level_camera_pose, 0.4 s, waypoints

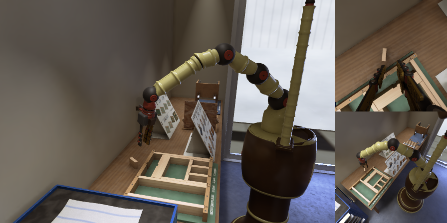R -118 543 1186, -16 97 17, 70 -1 71, 34. Base. Camera 1506, 1 30 95, 100 -2 0
R470636546484597517570499571034 B500500500

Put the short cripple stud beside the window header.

R456642550487598517578499563034
